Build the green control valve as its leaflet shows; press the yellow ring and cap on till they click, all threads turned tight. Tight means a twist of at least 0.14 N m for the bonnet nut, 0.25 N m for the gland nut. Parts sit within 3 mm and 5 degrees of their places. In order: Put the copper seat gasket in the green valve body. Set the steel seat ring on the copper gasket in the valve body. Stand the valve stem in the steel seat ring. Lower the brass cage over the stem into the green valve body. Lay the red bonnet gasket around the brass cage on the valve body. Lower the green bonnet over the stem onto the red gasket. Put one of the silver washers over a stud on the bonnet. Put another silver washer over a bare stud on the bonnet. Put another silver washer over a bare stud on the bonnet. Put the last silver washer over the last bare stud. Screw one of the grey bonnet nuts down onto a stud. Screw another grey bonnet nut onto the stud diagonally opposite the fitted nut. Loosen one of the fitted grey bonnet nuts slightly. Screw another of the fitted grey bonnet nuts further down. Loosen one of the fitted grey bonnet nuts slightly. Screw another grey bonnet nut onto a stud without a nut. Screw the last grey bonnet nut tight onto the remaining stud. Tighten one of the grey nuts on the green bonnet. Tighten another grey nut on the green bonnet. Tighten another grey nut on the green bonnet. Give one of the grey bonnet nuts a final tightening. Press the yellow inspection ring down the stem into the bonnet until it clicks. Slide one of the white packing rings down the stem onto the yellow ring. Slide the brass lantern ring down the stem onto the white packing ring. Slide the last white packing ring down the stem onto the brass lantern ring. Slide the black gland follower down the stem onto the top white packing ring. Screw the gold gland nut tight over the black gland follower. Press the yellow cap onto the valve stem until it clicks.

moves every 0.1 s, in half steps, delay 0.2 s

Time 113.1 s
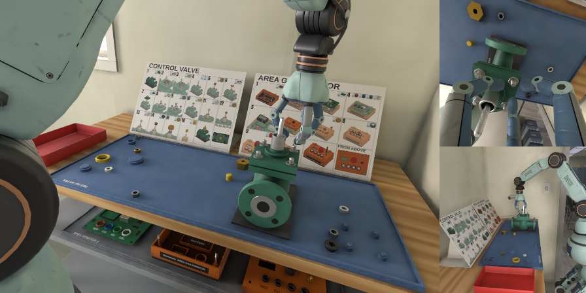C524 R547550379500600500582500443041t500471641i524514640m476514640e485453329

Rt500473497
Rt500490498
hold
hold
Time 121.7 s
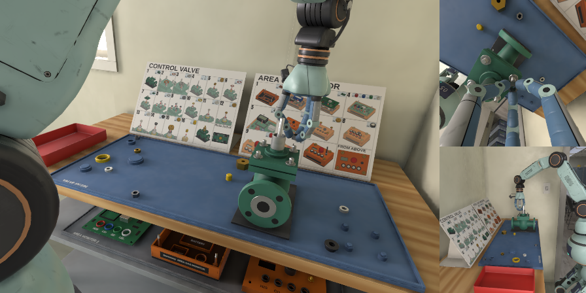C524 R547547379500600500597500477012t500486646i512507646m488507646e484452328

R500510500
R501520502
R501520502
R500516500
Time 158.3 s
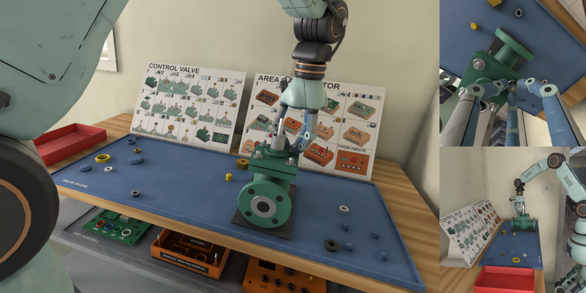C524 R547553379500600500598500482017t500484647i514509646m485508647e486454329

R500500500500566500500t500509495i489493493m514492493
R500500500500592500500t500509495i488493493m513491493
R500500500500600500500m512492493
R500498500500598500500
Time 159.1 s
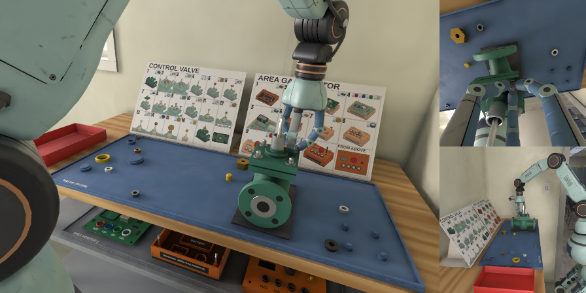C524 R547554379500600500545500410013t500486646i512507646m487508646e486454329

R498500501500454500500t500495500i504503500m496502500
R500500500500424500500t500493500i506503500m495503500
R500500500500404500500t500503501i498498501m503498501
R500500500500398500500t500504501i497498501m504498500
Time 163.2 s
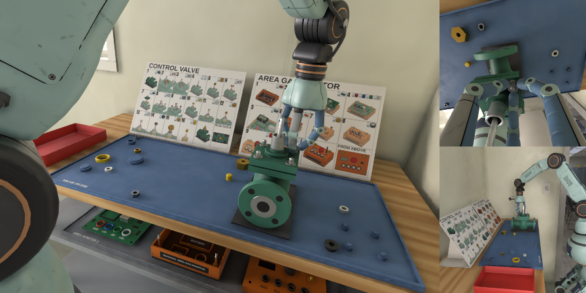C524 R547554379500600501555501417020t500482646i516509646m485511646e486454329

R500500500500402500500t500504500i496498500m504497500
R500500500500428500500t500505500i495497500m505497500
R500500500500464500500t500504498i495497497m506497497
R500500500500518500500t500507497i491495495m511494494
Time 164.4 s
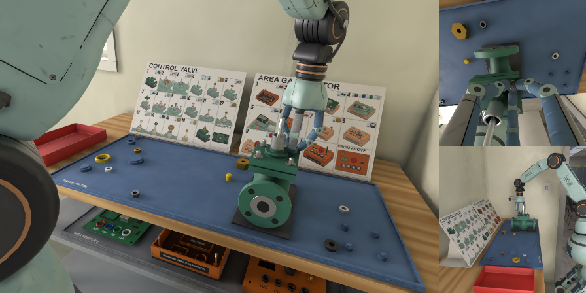C524 R547554379500600500549500413013t500486646i513507646m487507646e486454329

R500500500500454500500t500495500i504502499m496502499
R500500500500426500500t500493501i506503500m495503500
R500500500500404500500t500503500i497498500m504498500
R500500500500398500500t500504500i497498500m504498500
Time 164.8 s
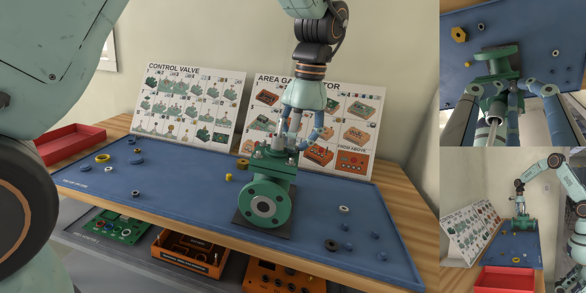C524 R547554379500600500550500413018t500484646i515509646m485509647e486454329

R500500500502400499500t500505500i496498500
R500500500502426499500t500504500i496498500m501500500
R500500500500466500500t500504500
R500500500498518501500t500501500i499500500m502499499
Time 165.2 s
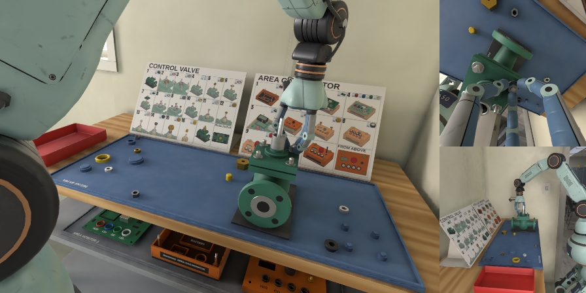C524 R547554379500600500597500476018t500484646i515509646m484508647e486454329

R502500499500566500500t500504498i495497497m507495497
R502502499500592500500t500508496i490494494m512492494
R500500500500602500500t500510495i487493493m514491493
R500500500500598500500t500510495i487494493m513492493
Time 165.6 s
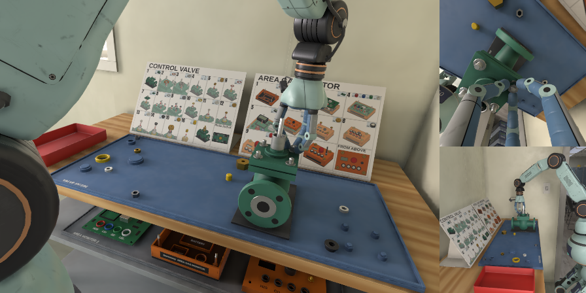C524 R547554379500600500595500468015t500485647i514507647m485509647e486454329

R500500500500588500500t500507496i490495495m509494495
R500500500498558501500t500502499i497498499m503498499
Rt500499500i501501500m499501500
R498498501500484500500t500497500i503502500m497502500
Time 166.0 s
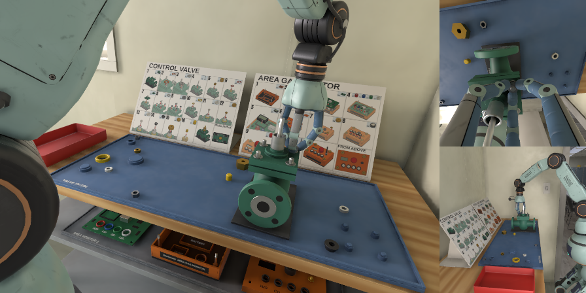C524 R547554379500600501556500417013t500486646i513507646m487508646e486454329

R500500500502454499500t500495500i504503500m496502500
R500500500502426499500t500492500i506504500m494503500
R500500500500412500500t500494500i504503500m496502500
R500500500500440500500
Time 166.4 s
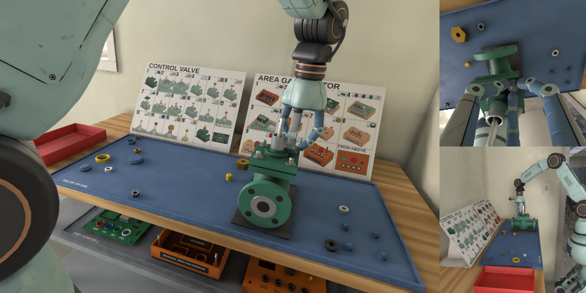C524 R547554379500600500555500417020t500483646i516508646m484509647e486454329

hold
hold
R500500500500500500500
hold
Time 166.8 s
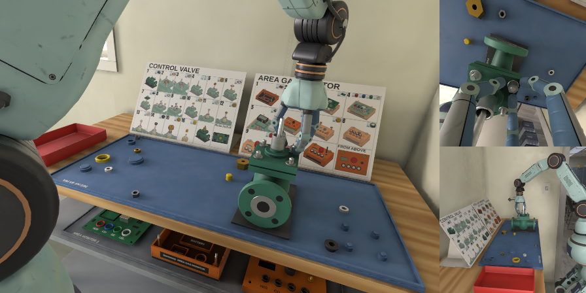C524 R547554379500600500585500447030t500477646i520511646m480511647e486454329

R500500500500506500500m501500500
R500498500500534500500t500503499i495498498m505497498
R500496500500558500500t500504500i496498500m504498500
R500498500500544500500t500505500i498499500m502499500
Rt500503499i497498499m504498498
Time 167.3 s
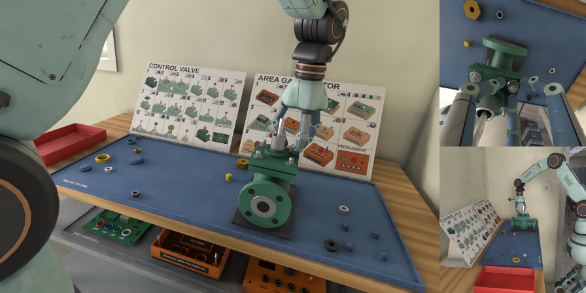C524 R547554379500600500578500438028t500477646i519511646m482511646e486454329

Rt500503501i498498501m503498501
Rt500503501i498498501m503498501
Rt500503501i498499501
Rt500505500i496498500m500499500
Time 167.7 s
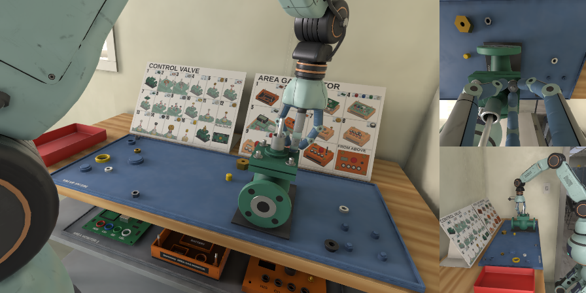C524 R547553379500600501565500424018t500482646i515509646m486508645e486454329

Rt500503499i496498498m504498498
Rt500505497i493496496m509495496
Rt500506496i491495494m511494494
Ri491495495
Ri492496496m509495495
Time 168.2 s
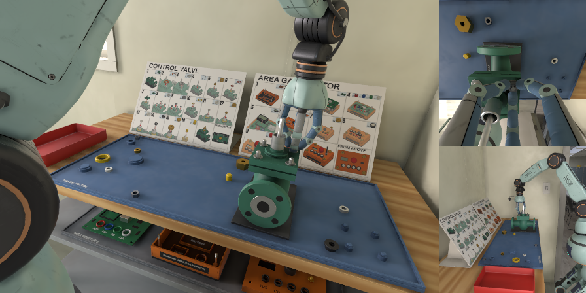C524 R547553379500600501565500424012t500486646i513507646m487507646e486454329

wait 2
R501498502500530500500
R501498502498556501500t500504498i494497497m507496497
R500500500500544500500t500501499i498499499m502498499
R500500500500518500500t500499500i501501500m499500500
R500500500500484500500t500497500i502502500m497500500
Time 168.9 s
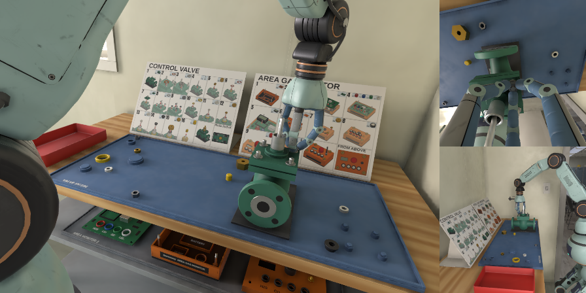C524 R547553379500600500548500412012t500487646i513507646m488508646e486454329

R500500500500454500500t500495500i504503500m495501500
R500500500500426500500t500492500i506504500m493503499
R500500500500406500500t500503501i497499501m504498500
R500500500500396500500t500503501i497499501m504498500
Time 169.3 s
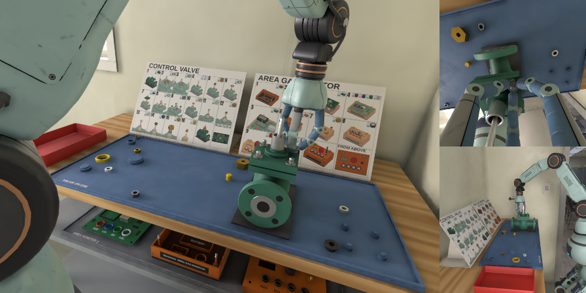C524 R547553379500600500555500417018t500483646i516508646m485509647e486454329

R500500500502400499500i496498500m504498500
R500500500502428499500t500505500i495497500m500500499
R500500500500464500500t500504498i495497497m506497497
R501502502498518501500t500507496i491495495m510494495
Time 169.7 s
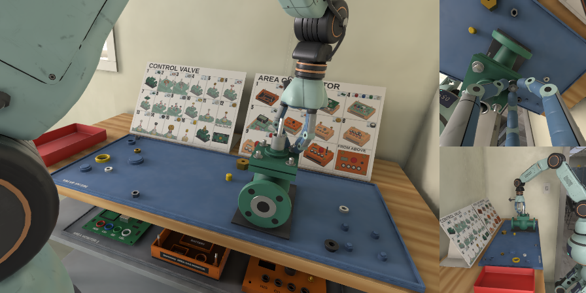C524 R547553379500600500594500467018t500484647i515508647m485508647e486454329

R500502500498566501500
R500500500500592500500
R500500500500602500500
R500500500500600500500t500506497i491497495
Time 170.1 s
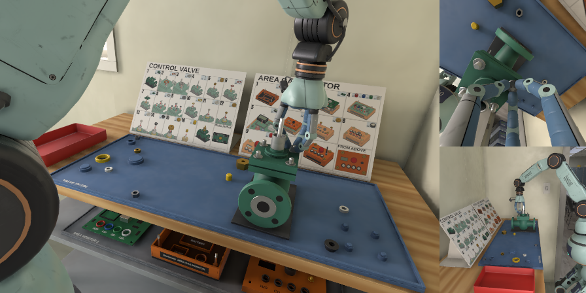C524 R547553379500600500595500468013t500486646i513506646m487508646e486454330

R500500500500588500500t500505498i492497497m506494497
R500500500500556500500t500502499i497499499m502498499
R498500501500520500500t500499500i501501500m499500500
R498500501500486500500t500497500i502502500m497501500
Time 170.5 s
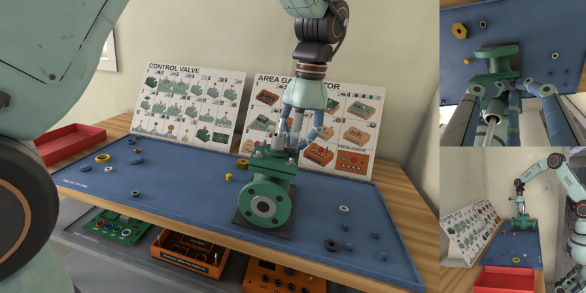C524 R547553379500600500549500413013t500486646i513506646m488509646e486454329

R500502500500454500500t500495500i503503500m495501500
R500502500500426500500t500494500i505505500m493502500
R500500500500406500500t500503501i496500501m502497501
R500498500502396499500t500503501i496499501m502498501
